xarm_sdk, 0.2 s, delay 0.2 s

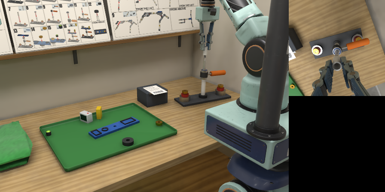R 568 -276 281, 0 1 -100, -19 -98 -1, 20. Base. Camera -451 705 568, 79 -49 -36, -53 -85 -2
arm.set_servo_cartesian([567.8, -275.9, 280.7, -179.7, -0.1, -10.9])
arm.set_gripper_position(124)
base.move(0.0, 0.0, 0.0)

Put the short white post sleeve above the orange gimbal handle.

arm.set_servo_cartesian([568.0, -276.2, 265.8, -179.7, -0.2, -10.9])
arm.set_gripper_position(67)
